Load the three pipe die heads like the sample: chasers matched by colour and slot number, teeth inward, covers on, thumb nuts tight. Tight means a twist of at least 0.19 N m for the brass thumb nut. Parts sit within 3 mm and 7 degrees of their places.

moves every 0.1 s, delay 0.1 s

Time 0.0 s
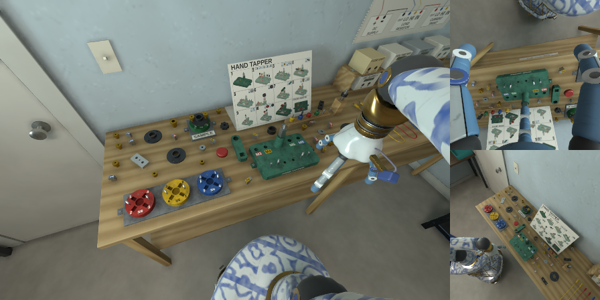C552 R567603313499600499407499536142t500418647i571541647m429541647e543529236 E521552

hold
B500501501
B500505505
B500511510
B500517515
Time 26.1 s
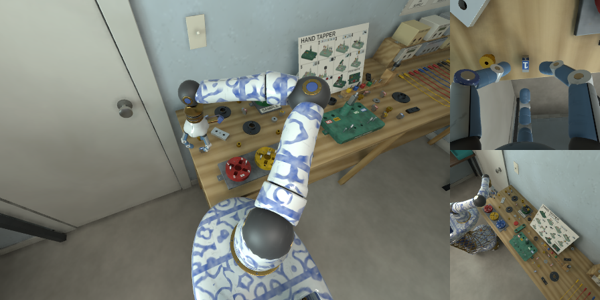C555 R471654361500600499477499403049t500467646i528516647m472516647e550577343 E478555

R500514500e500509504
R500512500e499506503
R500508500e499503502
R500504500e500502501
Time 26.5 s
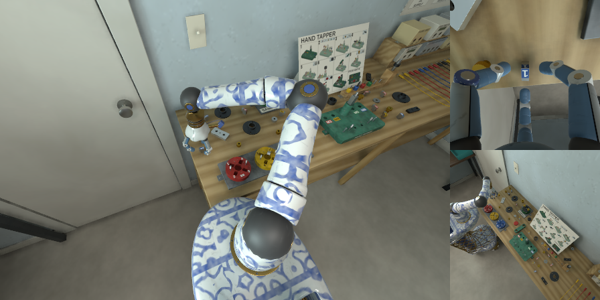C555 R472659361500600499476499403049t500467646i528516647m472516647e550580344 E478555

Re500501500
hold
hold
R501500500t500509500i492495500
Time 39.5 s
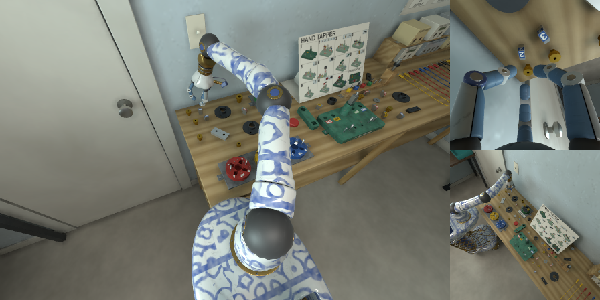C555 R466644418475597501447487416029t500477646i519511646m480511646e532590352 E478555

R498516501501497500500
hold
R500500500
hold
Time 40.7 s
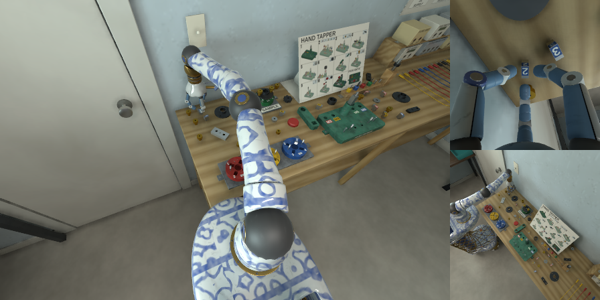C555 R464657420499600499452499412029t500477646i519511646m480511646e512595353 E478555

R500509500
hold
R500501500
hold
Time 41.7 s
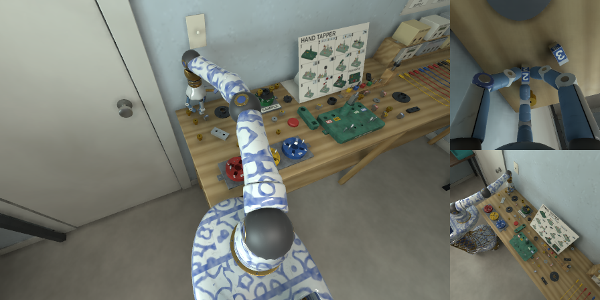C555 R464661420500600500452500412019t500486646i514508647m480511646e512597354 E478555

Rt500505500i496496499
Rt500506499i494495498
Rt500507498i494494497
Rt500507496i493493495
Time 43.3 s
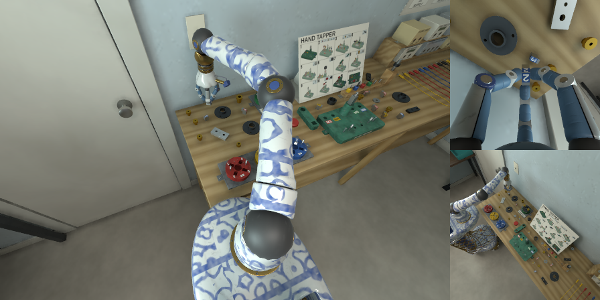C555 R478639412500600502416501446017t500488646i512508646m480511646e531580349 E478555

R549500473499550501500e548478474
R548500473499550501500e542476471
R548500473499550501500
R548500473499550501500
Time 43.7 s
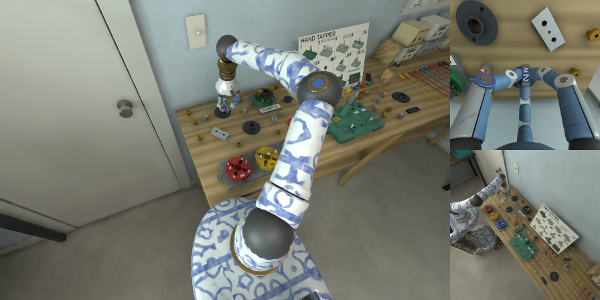C555 R501639399500600502403499525017t500488646i512508646m480511646e552571338 E478555

R548501473499550501500e526476463
R548500473499550501500e522477462
R549500473500550501500e516476461
R548500473500549500500e510476461
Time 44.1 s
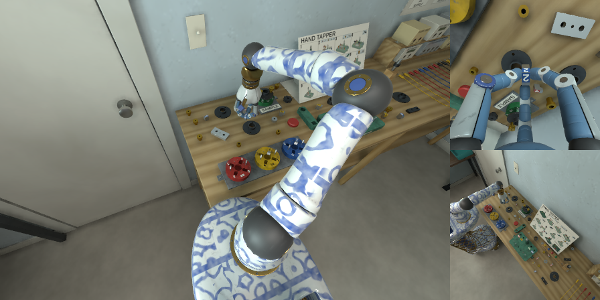C555 R521639388500600502445498584017t500488646i512508646m480511646e563559322 E478555

R547500473499549500500e505478463
R548500473499549501500e501479464
R548500473500549500500e498480466
R547499473500549500500e495482470
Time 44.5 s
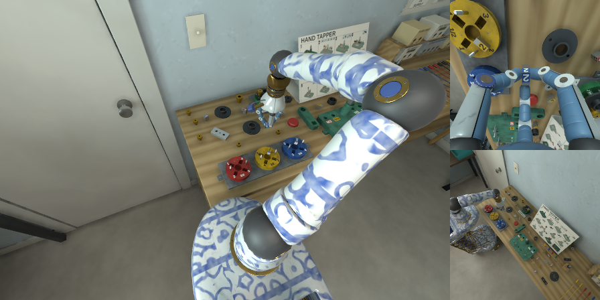C555 R539639378501600502506498600017t500488646i512508646m480511646e566549306 E478555

R545500475500547500500e493485474
R538502479499539500500e494489482
R529506483499530500500e496494490
R518515490500519499500e501500498
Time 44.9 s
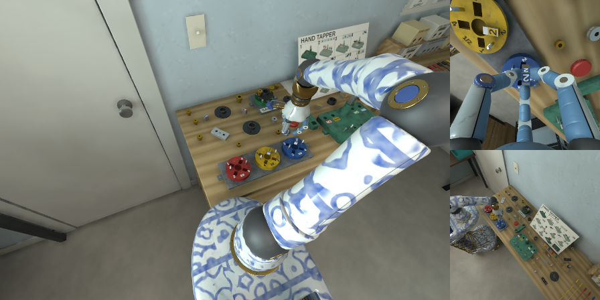C555 R558640368502600500567498574017t500488646i512508646m480511646e564543294 E478555

R509522495500509499500
R503516499500503500500
hold
hold
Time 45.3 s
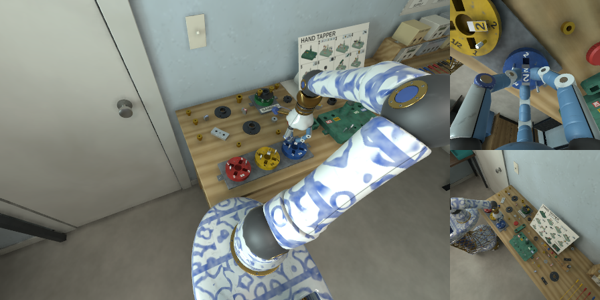C555 R563647365502600500580499560017t500488646i512508646m480511646e566544294 E478555

hold
R501505500502499502500
R502509500503498504500
R502510500503498503500
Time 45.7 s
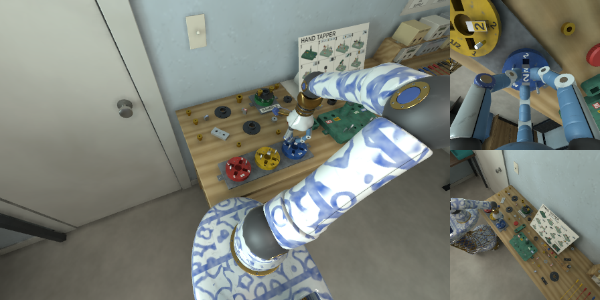C555 R563648365501600501580499561017t500488646i512508646m480511646e566544294 E478555

R501510500
R500508500
R500505500
hold
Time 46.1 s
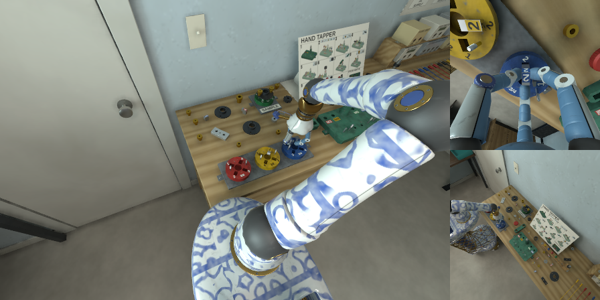C555 R564652365499600503579499562017t500488646i512508646m480511646e569546294 E478555

hold
hold
R500501500
R499502501
R500502501
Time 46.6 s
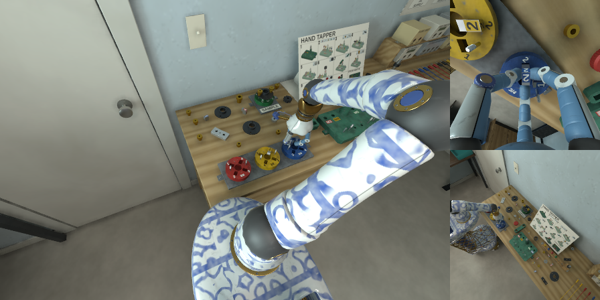C555 R564653365499600503579499562017t500488646i512508646m480511646e569546295 E478555

R500502500
R501502499
hold
hold
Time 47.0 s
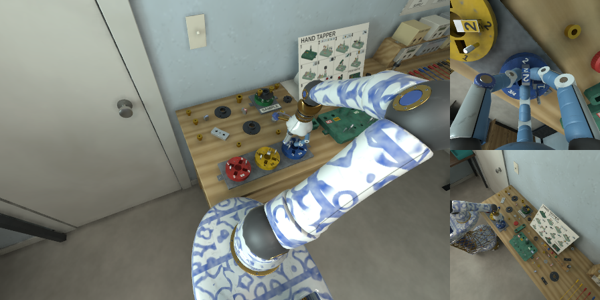C555 R564654366499600503579499562017t500488646i512508646m480511646e569546295 E478555

R500501500
R500502500
R499502500
hold
hold
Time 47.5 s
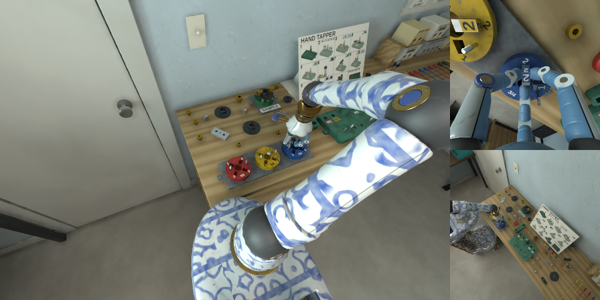C555 R564654365499600503579499562017t500488646i512508646m480511646e569547295 E478555

hold
R500503500
R501506500
hold
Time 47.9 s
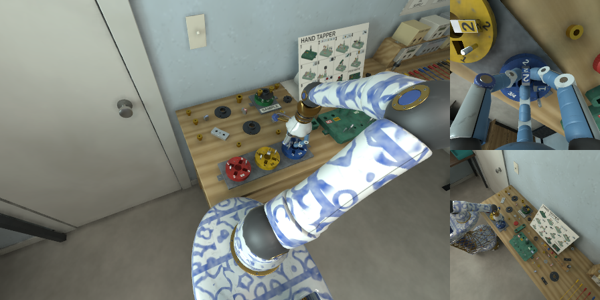C555 R564655366499600503578499562016t500488646i512508646m480511646e569547296 E478555

R500501500
hold
hold
Rt500490500i508504500
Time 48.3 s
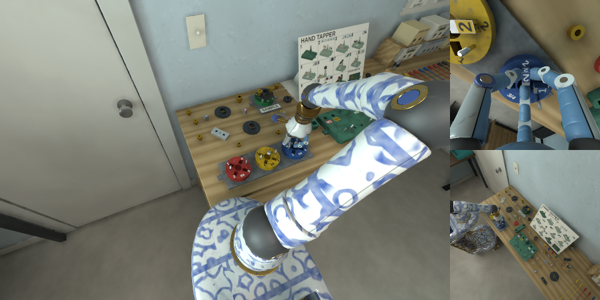C555 R564656366499600503579499562017t500488646i512508646m480511646e570547296 E478555

Rt500488498i508505499
Rt500490497i508505499
Rt500492500i506504500
Rt500498502i502501501
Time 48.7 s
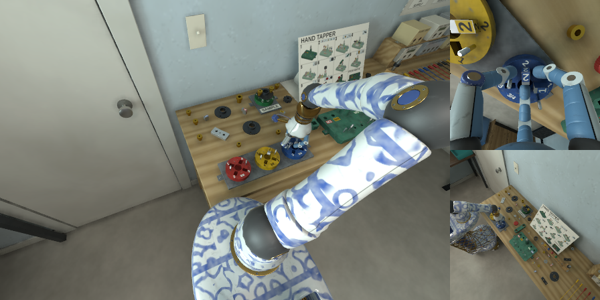C555 R564656366499600503579499562028t500478644i518512646m480511646e570547296 E478555

Rt500500503i500499501
hold
hold
Rt500501500
Rt500502500
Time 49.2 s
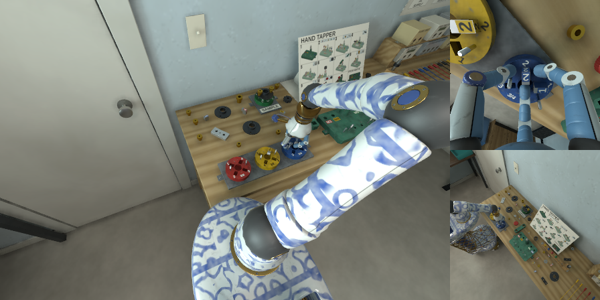C555 R564656366499600503579499562030t500477647i520512646m480511646e570547296 E478555

Rt500502500
Rt500501500
R500498500t500499500
R500487500
R498474500500498500500e495493488
R491470502500490500500
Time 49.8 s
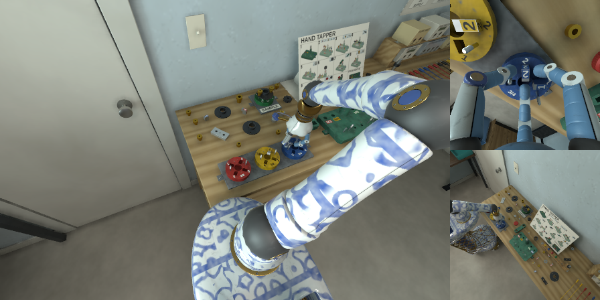C555 R564654365499600503579499562029t500477647i520512646m480511646e569546295 E478555

R481474505499481500500
R468484509499469499500
R457493511499460498500e501505514
R451498512500454498500e504509520
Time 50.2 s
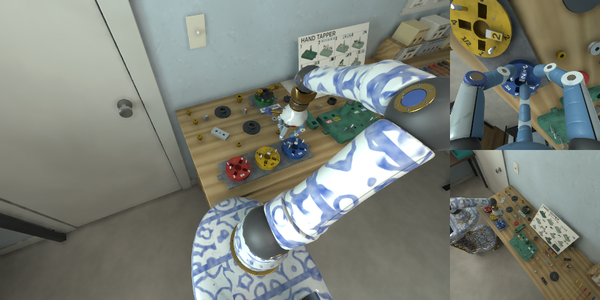C555 R556643367499600502559499581030t500477647i520512646m480511646e567544293 E478555

R450500513500452498500e503511523
R450500513500452498500e501513526
R450500513501452499500e500514528
R450499512501452499500e498515529
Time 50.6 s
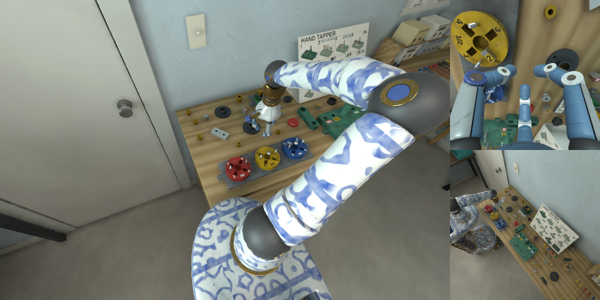C555 R532643373500600502484498599030t500477647i520512646m480511646e567549303 E478555

R450500512501453499500e495517531
R450500512502454499500e493518531
R453500511502456500500e492517530
R463500509502464500500e492515524
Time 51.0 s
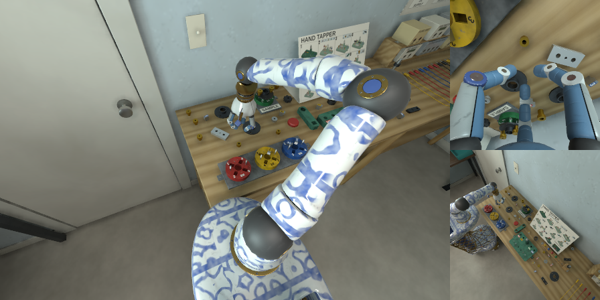C555 R511643378500600504424497565030t500477647i520512646m480511646e565555316 E478555

R474500507501474500500e494511517
R487500503501486500500e497506509
hold
hold
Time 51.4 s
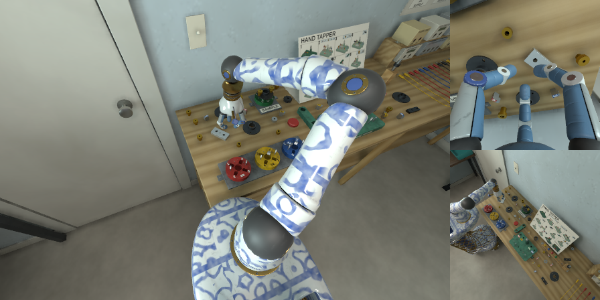C555 R502643380498600505407497537030t500477647i520512646m480511646e562560324 E478555

R500499500
hold
hold
B500497500
B500489500
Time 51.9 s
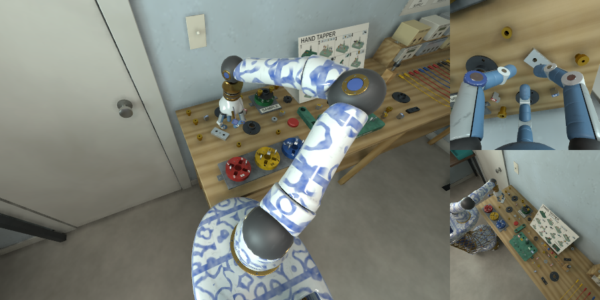C555 R502643380498600505407496537030t500477647i520512646m480511646e562560324 E478555

B500478500
B500467500
B499459499
B499454499
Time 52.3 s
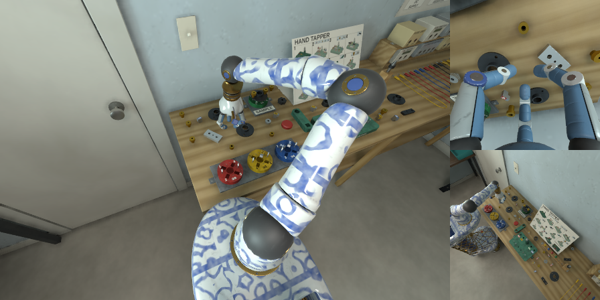C555 R502643380498600505407496537030t500477647i520512646m480511646e562560324 E478555

B500453499
B500455500
B500461500
B500471499
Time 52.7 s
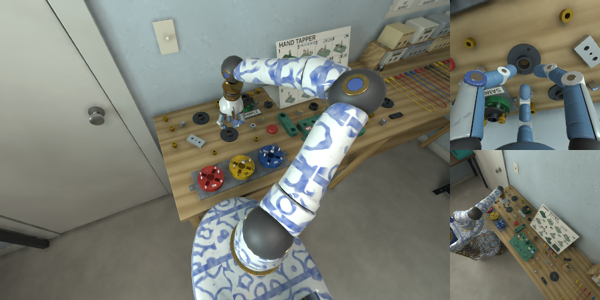C555 R502643380498600505407496537030t500477647i520512646m480511646e560560323 E478555

B500482499
hold
hold
hold
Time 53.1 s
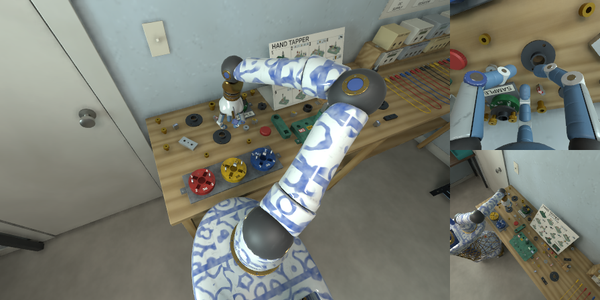C555 R502643380498600505407496537030t500477647i520512646m480511646e562560324 E478555

hold
hold
hold
R489500502500490500500
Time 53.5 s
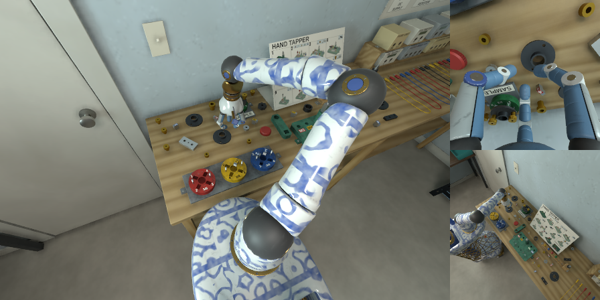C555 R502643380498600505407496537030t500477647i520512646m480511646e562560324 E478555

R476500506501478500500
R463500509502465500500
R454499511502456500500e481522529
R449499512502451501500e476527532
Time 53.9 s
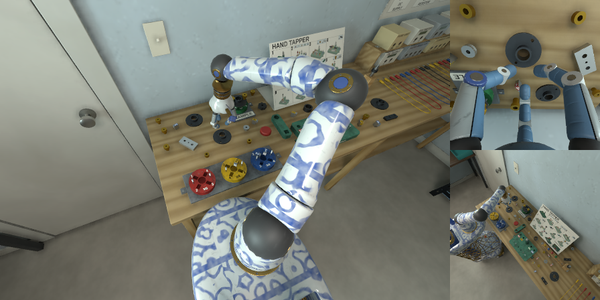C555 R490643383496600506400496500030t500477647i520512646m480511646e558564330 E478555

R448500512502450501500e471527531
R447500512502450501500e466527529
R447500513502450502500
R447501513501450502500
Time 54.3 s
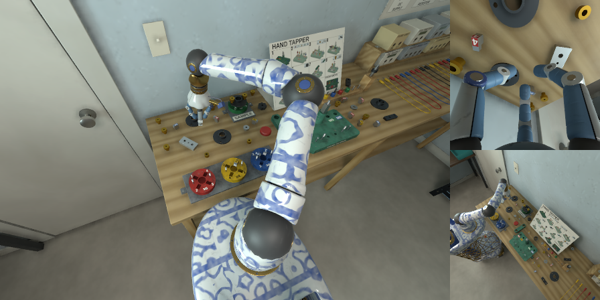C555 R467643388491600502427494432030t500477647i520512646m480511646e546576343 E478555

R448500512501451502500
R451502511501454502500e449525514
R457506511501459502500
R468515508501469502500
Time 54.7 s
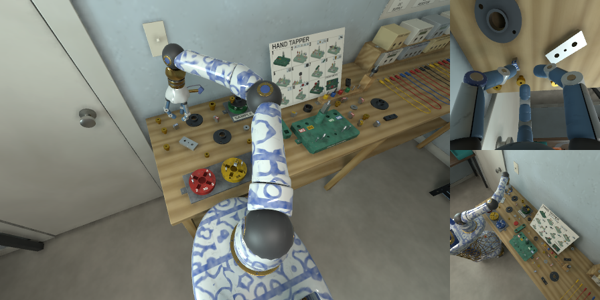C555 R446644392489599494488492401030t500477647i520512646m480511646e524586351 E478555

R479520505501480501500
R491514503501491501500
hold
hold
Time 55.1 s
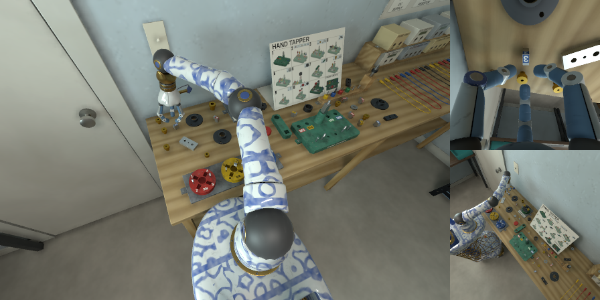C555 R438650394489599491514492401030t500477647i520512646m480511646e512593353 E478555

R500500500
R500501500
R501506500
R501511500
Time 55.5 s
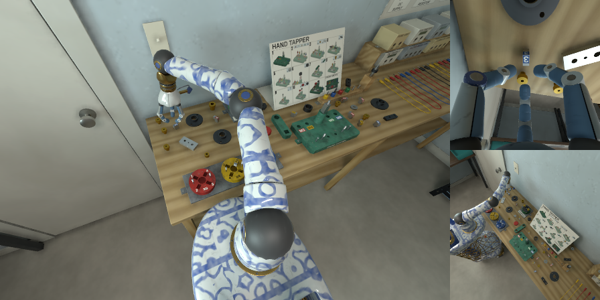C555 R438650394489599491514493401030t500477647i520512646m480511646e512593353 E478555

R501514500
R501515500
R501515500
R500514500
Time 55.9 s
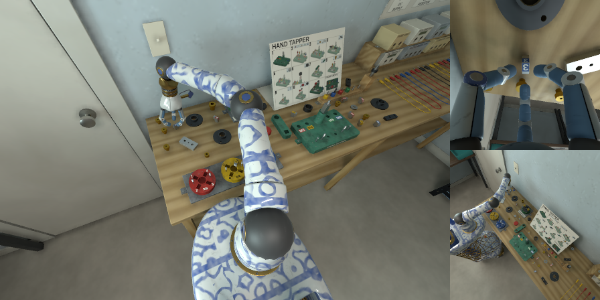C555 R439657394489599491513493401030t500477647i520512646m480511646e513595353 E478555

R500512500
R500509500
Re501505501
hold
